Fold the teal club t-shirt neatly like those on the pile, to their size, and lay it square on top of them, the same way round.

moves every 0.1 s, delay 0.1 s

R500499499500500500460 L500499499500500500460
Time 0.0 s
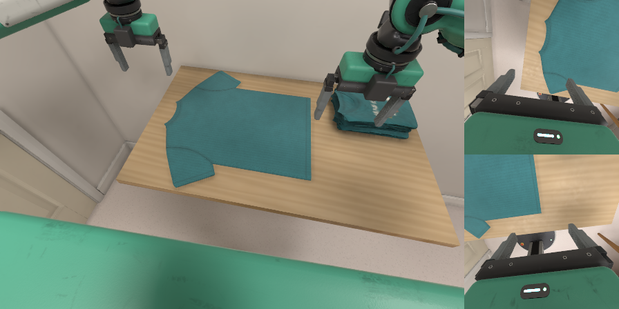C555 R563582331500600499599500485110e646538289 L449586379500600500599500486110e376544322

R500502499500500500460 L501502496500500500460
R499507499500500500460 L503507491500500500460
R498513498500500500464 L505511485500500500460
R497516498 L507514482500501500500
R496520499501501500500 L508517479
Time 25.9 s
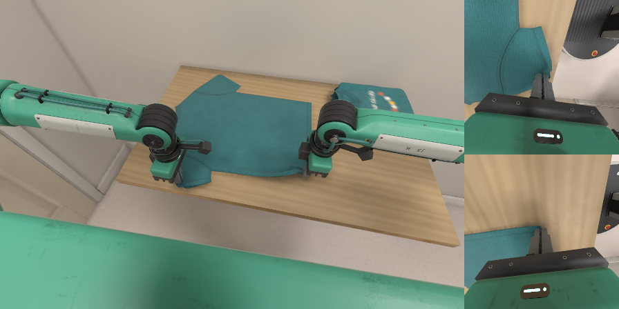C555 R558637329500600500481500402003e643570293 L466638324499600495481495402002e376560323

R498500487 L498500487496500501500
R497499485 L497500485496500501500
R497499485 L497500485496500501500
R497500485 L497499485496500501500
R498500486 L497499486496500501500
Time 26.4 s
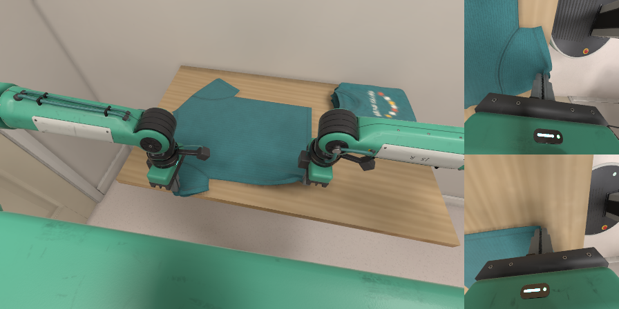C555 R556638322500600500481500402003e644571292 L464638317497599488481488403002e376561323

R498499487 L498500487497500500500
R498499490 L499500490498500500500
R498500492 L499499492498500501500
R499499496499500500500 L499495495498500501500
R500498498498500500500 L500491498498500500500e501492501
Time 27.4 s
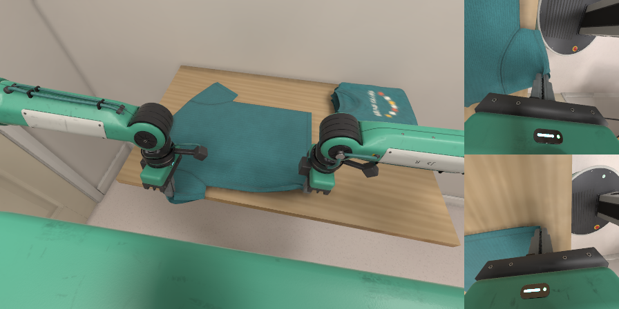C555 R556636317498600494481494402003e644570292 L463630313496598480481479404002e375557322

R500494502495500501500 L502481508497500500500
R501494503495500501500 L502480510497500501500
R501494503495500501500 L503480512497500501500
R501495503494500501500 L503480515496501501500
R501495504493500501500 L504481518496501501500
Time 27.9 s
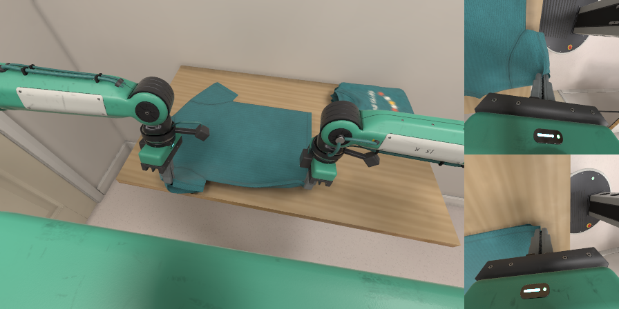C555 R556633319497599485481484403003e643569293 L465620319495596474481474405002e377552324

R502495505493500501500 L505482521496500501500
R502495506494500501500 L505483524496500501500e509490508
R501496506494500501500e495497506 L505486526496500501500
R501496507493500501500 L506488528496500501500
R502497508493500502500 L507491529496500501500
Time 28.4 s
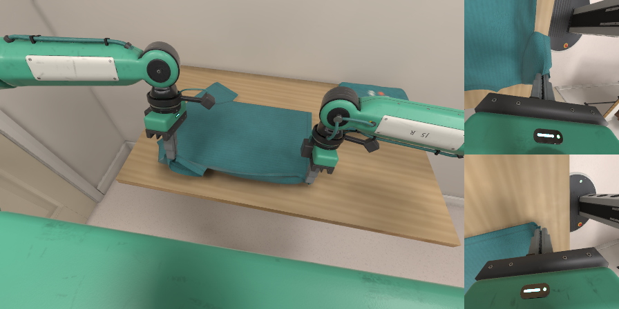C555 R556631323495596472481472406003e641568295 L467612332493594466482466408002e382548328

R502498508493500502500 L507495531496500500500
R502498508493500502500 L507498531496500501500
R501499508493500501500 L506501531496500501500
R502501508493500501500 L506504530496500501500
R502501507493500501500 L506507529496500501500
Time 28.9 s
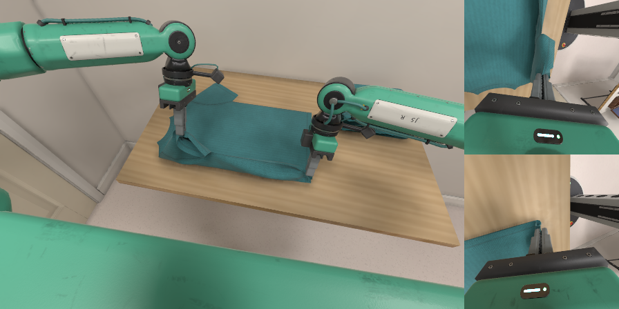C555 R557630327492591460482459411003e638570298 L471611349492591459482458411002e392550335

R501502506493500502500 L506510527497500501500e521506512
R501503506493500502500 L506512525497500500500e521505511
R502503506494500501500 L505514521497500500500
R501502505494500501500 L504516519496500501500
R500503504494500501500 L503517516497500501500
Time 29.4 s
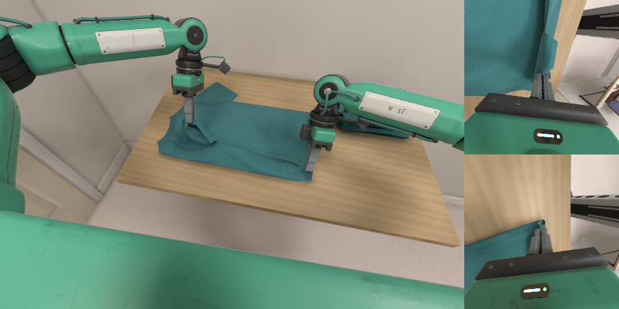C555 R558632331489585448484447417003e635572301 L474617363491587452483451414002e402554340

R501504503494500501500 L503518513497500501500
R501504502495500501500 L503517511497500500500
R500503501495500501500 L502516508498500500500
R500503501496500500500 L501516506498500501500
R500503501496500500500 L501515504498500501500
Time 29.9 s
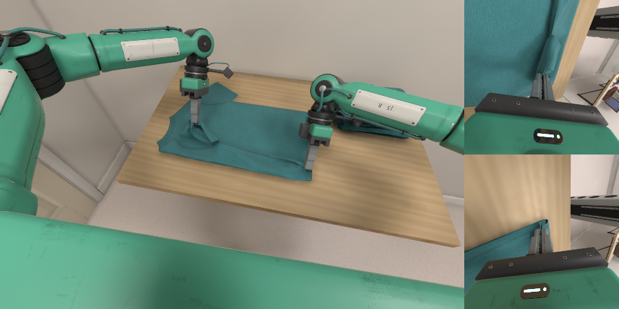C555 R558634333488579440485438423003e632575303 L475627370489584447483446417002e409560343

R501502500496500501500 L501513503498500501500
R500502499497500501500 L500512501498500500500e510506503
R500502499498500501500 L500510500
R500502499498500500500 L500508499499499500500
L500504499
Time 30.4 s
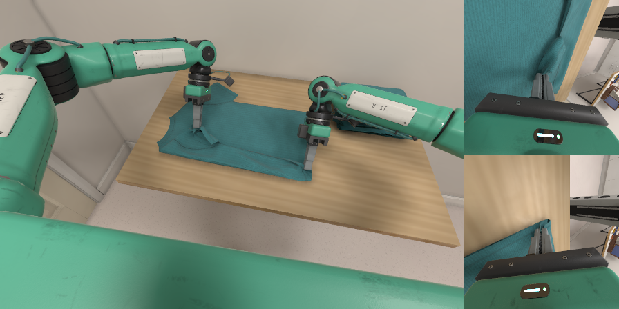C555 R559636333487575435485434426003e630576304 L475634371489582444484443419002e413564344

hold
hold
R500499500499500501500 L500500499499501500500
R500500502498500501500 L500500499497500501500
R501500504497500500500 L500501499496500501500
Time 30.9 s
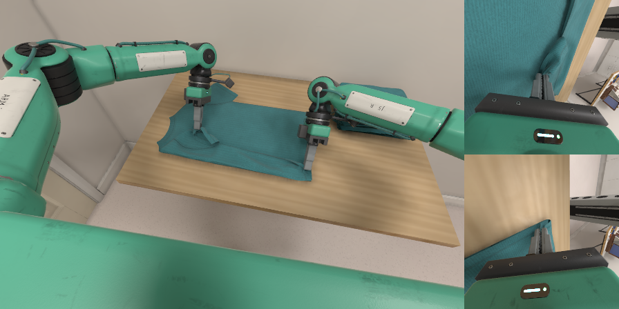C555 R559636334486574434486432428003e630577304 L475635371489581442484441421002e414564344

R501500504497500500500 L500501499496500501500
R501500503 L500501499496500501500
R500500502499499501500 L500500499496500501500
hold
R500499500499500500500
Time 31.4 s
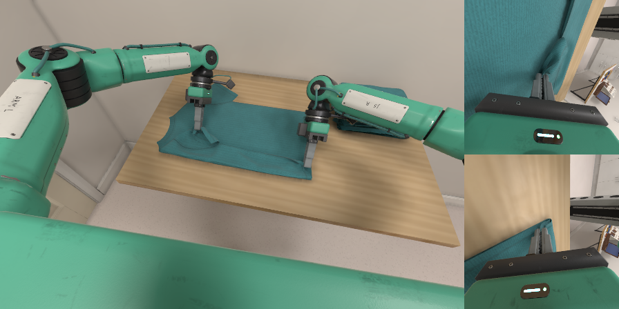C555 R559637336486571431487430430003e627578306 L475636371487577437485436425002e417566345

hold
hold
R500498500502500499524 L500498500501500500524
R500497501503500499500 L500497501502500499500
R500495501503500499500 L500495501503500499500
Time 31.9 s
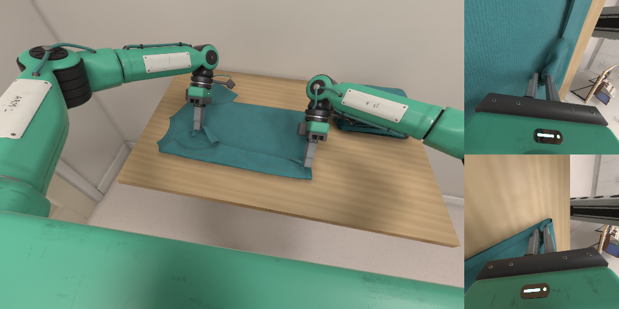C555 R559635337487572432486431429026e628577306 L475635372488577438485437424026e417566345

R501499501503500499500 L500496501
R501499501503500500500 L500497501501500500500
hold
hold
hold
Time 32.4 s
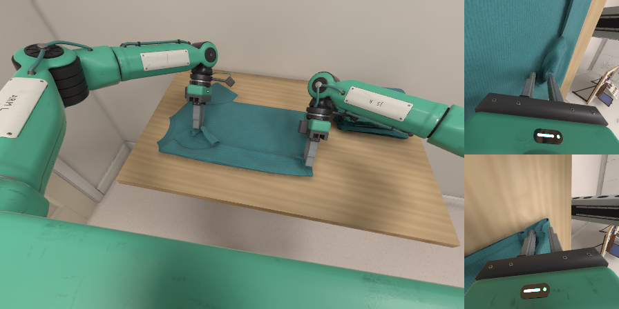C555 R559635337487575435486433427027e629576305 L475634372488579439485438423026e416565344

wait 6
R500488505 L501489501500500500496
R501479510e495484508 L501480502501500500500
R502482512502500499500e495478509 L500483500503502499496
R502490512505500499500e496482507 L498494496504503498500
R503493515507500499500 L497499495506504497496
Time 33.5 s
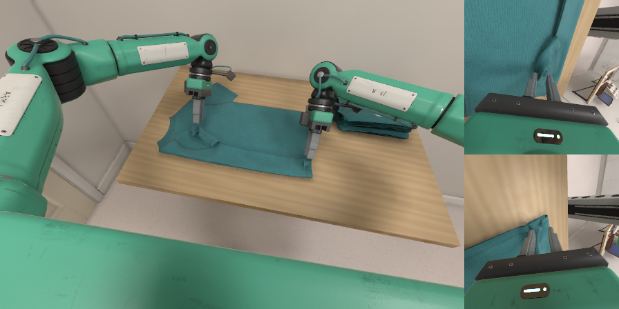C555 R560629341488576436485435426027e628568308 L476629373488580442483440422019e414562344

R504494518509500498500 L498500495507505497500
R504495521510500498500 L498499493509506497496
R505496524512500498500 L498499492510506496500e485492495
R505497527513500497500 L497499492511507495497e482492493
R505498529514500497500 L497499492511508495500e481494492
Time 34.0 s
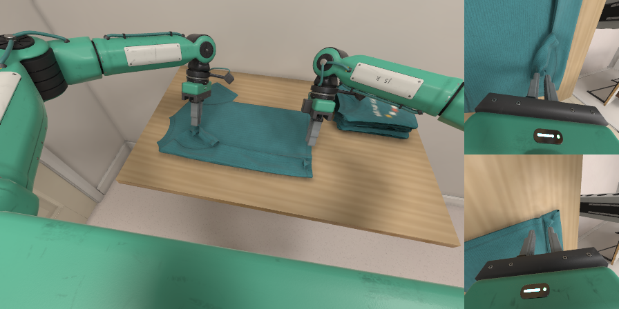C555 R562627353490587451483450415027e627563309 L474629370488589456471455416007e405558341

R505499530514500497500 L497499491512508495497e483495493
R506500530515500497500 L497500491512508495500
R506499531515500497500e496493503 L498498492512508494500
R506500530514500497500 L498498492512508494500
R505503527513500498500e496503502 L498499492511507495500
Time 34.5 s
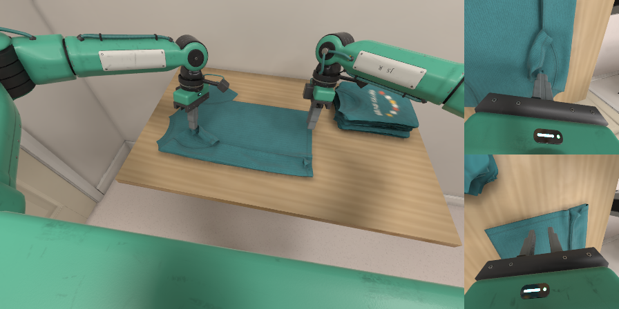C555 R565627370495597475481475405027e625560311 L473629366493597479454478414000e394555336

R505504525513500498500 L498500492510507496500
R506504523512500498500 L499498493510506496500
R505504520510500498500 L498498494508505497500
R503504516508500498500 L499498495506504497500
R502504512506500499500 L500499496505504498500
